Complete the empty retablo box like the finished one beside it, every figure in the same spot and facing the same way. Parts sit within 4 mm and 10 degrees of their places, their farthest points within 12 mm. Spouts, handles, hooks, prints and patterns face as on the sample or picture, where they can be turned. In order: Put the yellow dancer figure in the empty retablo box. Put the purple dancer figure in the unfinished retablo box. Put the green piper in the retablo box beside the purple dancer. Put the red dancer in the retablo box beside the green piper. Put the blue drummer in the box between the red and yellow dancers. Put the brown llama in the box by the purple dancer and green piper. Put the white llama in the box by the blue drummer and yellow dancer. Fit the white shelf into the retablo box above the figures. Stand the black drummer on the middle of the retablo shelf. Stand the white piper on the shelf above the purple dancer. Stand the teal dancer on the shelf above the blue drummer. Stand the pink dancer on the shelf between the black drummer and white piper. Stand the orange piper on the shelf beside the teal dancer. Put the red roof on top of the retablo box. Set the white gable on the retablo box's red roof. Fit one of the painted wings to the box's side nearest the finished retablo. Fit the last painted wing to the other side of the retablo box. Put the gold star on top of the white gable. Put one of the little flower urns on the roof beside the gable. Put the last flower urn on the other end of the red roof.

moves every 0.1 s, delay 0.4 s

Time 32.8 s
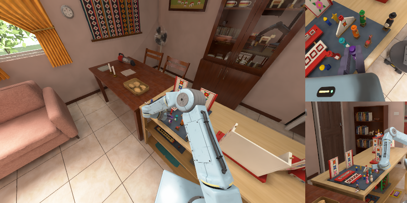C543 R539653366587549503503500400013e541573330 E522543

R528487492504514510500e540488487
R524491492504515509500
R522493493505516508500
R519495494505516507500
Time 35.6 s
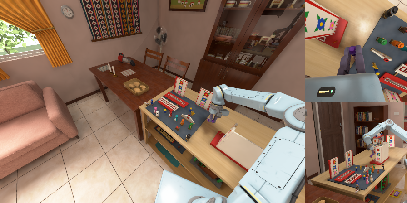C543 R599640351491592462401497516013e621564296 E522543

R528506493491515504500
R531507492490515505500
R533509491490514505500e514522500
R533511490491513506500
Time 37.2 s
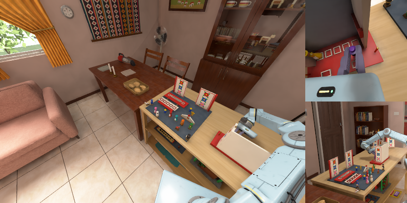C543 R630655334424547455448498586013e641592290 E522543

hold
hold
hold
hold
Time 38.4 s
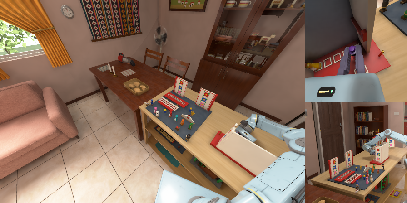C543 R627657331417539460456499590013e645595285 E522543

R495501498
hold
hold
hold
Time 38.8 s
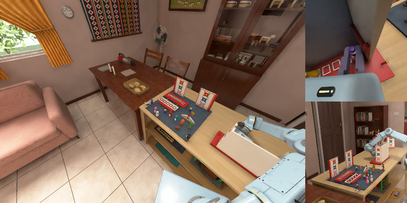C543 R621658328417539459456500590013e645592282 E522543

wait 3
R501501499500501500500
R501503499
R501505500
R500506500
R500504500
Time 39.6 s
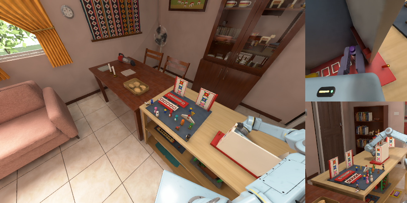C543 R620658327417539459456500590013e645592282 E522543

hold
hold
R500500500500500500510
R500500500500500500507
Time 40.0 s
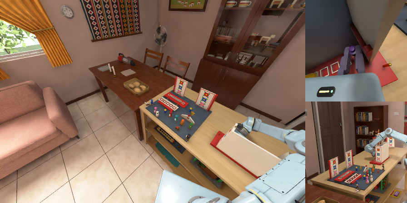C543 R620660327417539460457500590013e646593282 E522543

hold
hold
hold
R502499502
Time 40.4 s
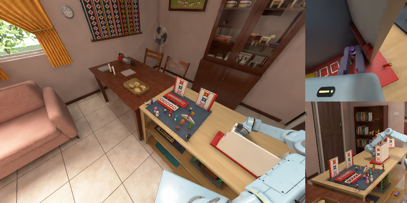C543 R620660327417539460457500590017e646593282 E522543

R505497504
R510495506
R513493507
R512494506
R508496503
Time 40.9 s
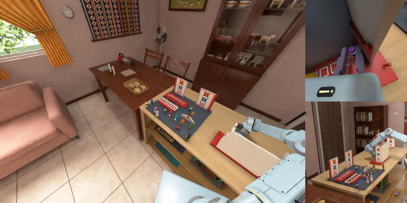C543 R620660327417539460457500590020e646593282 E522543

R504498501
hold
hold
hold
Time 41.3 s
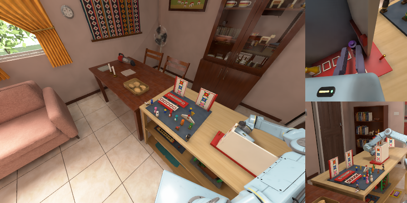C543 R625657330417539460457500590020e645594284 E522543

hold
R501500500
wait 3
E492501
E469504
E436509
E405513
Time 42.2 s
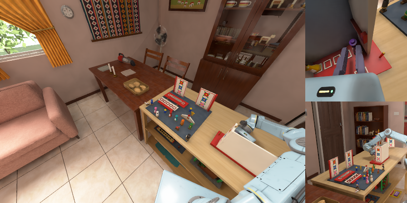C543 R626657330417539460457500590020e645595285 E522543

E386516
E385516
E402514
E434510
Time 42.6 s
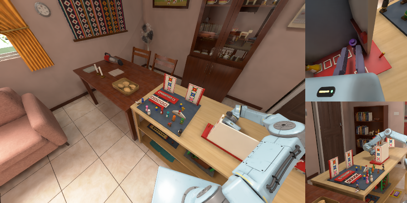C544 R608656349425539447443500582020e634594307 E513545

hold
hold
hold
hold
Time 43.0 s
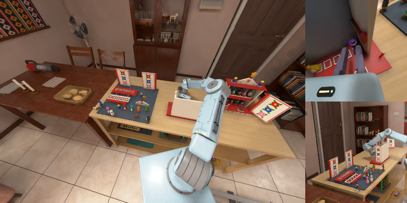C548 R543655385457539419412500547020e585593359 E486548

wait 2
R501499503502500499500
R501498506504500498500
R498496510506500497500
R494493514509500496500e495491499
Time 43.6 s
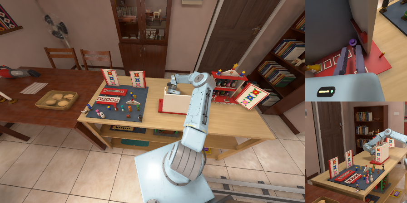C549 R530655388463539416408500540020e574593366 E481549

R485489518513500495500
R477485519515500494509
R469483519516500493500
R464482517516500492500
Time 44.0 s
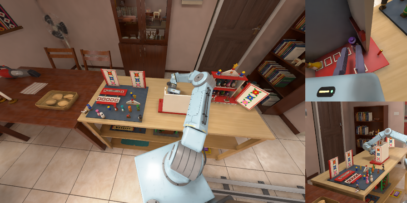C549 R530654391464545418408500540020e573591366 E481549

R461484511516500492500
R460486504516501493500
R461490495516501493500e485472490
R462495487516500493500
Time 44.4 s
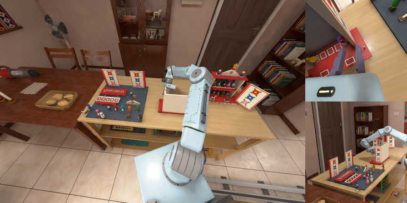C549 R521648399469564430408500540029e566582365 E481549

R463500478516500493500
R465503472516500493500
R466504470516500493500
R468505472516500493500e475473482
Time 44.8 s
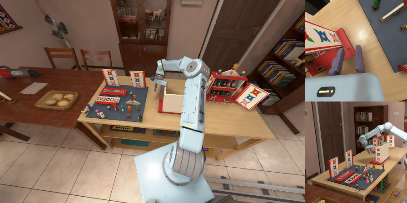C549 R503642400477582448408500540029e556570363 E481549

R469505474517500493500e471476483
R469505476517500493500
R468507477516500493500
R467509477515500493500
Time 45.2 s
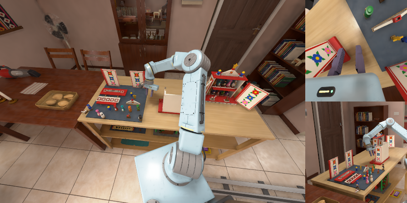C549 R488643389487594469408500540029e548556355 E481549

R466512477515500493500
R466514478515500493500
R470516481514500494500e452500486
R476515485511500495500
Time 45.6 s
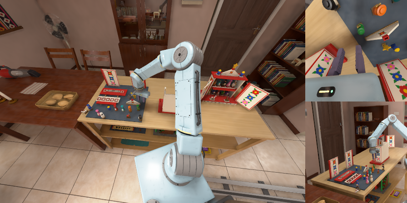C549 R474646377497600494408500540029e532546347 E481549

R484512490507501497500
R490507494505501498500
R497503498
R499501499
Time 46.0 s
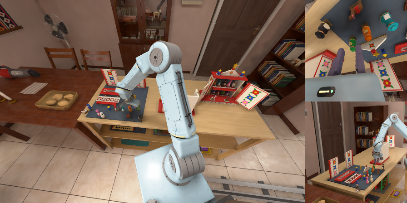C549 R460652368507598517408500539029e510543340 E481549

hold
hold
R500500500
hold
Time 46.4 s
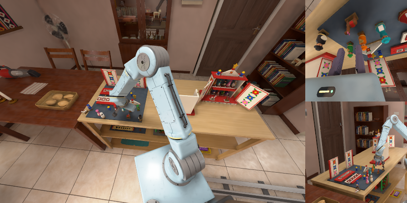C549 R455656364511596525408500540029e501545337 E481549

hold
R502500502502499499500
R504500504503499498500
R507501507506499498500
R511501510509498497500
R515501513512497495500
R518501516514496494500
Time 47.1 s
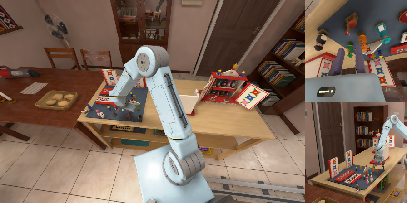C549 R456656365511596526408500539029e501545337 E481549

R518502517514496494500
R517502516514497495500
R514503513512497496500
R510505511509498497500
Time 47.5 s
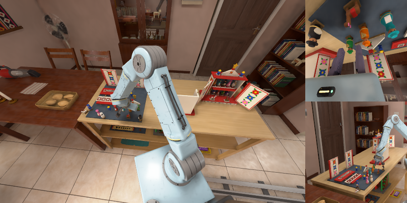C549 R460656369515591538407500537029e498544333 E481549

R507508508505499498500
R505511506
R504510504501500499500
R503508502
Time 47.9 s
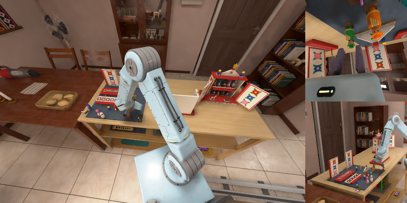C549 R468658376518580557405500531029e493544331 E481549

R501504500
R501501500
hold
R500501500500500500471
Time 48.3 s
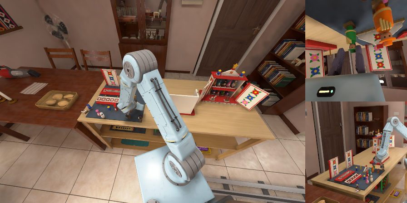C549 R470662379520577561405500530029e490548333 E481549

hold
hold
hold
hold
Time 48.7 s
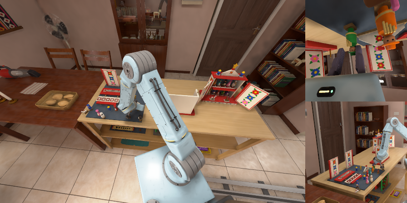C549 R470662379520577561405500530029e490548334 E481549

hold
R500500500
R500498500
R500494500
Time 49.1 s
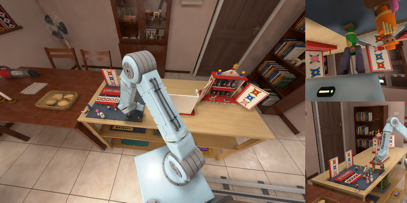C549 R470663379520577561405500530014e490548334 E481549

R500489500
R500487500
R500489500
R500492501
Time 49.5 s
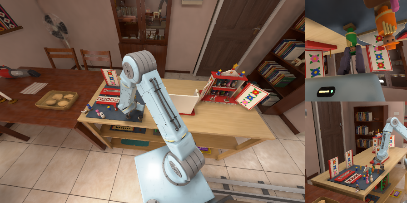C549 R470662379520577561405500530013e490548333 E481549

R500495501
hold
hold
hold
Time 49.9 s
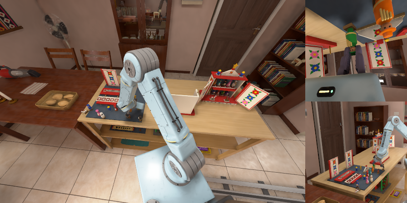C549 R470658379520577561405500530013e492545331 E481549

R499497496500502500500
R498493492500504501500
R497486487501507501500
R497479483501511502500
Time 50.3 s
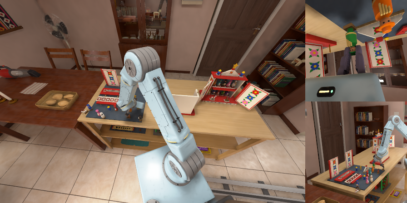C549 R470656379520577561405500530013e493544330 E481549

R496473480501515502500
R498470481502517502500
R503469485502518503500
R506469491502518503500
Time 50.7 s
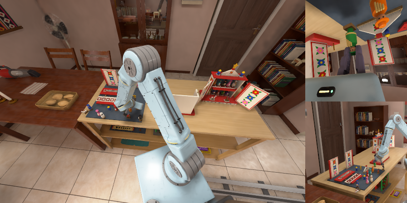C549 R469652375524577560408499538013e493542328 E481549

R510471498502518502500
R513474503502517502500
R513479506501513502500
R511485507501510501500
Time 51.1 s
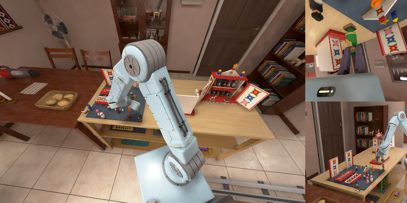C549 R470639368535576554421494560013e496535319 E481549

R509489507501507500500
R510490508501507501500
R513487510501509501500
R517483513501512501500
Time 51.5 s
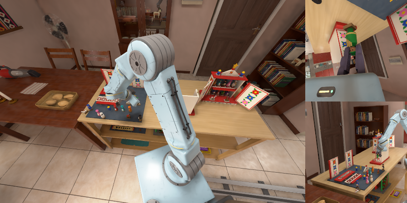C549 R475628369544577547436490576013e501531315 E481549

R520480515502515502500
R524479517502517502500
R524480517502518502500
R523482516502518501500e510501508
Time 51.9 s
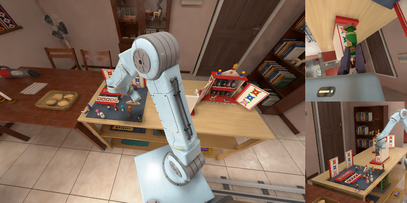C549 R480623373549576542447489584013e503530315 E481549

R520485514501516501500e508502508
R518488512501514501500
R513491508501510501500
R510494506501508501500
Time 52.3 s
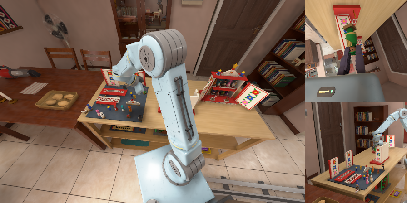C549 R490614380556577530471485595013e507529316 E481549

R509494506501508500500
R511493507500510500500
R516492509500513501500
R520491512501515502500
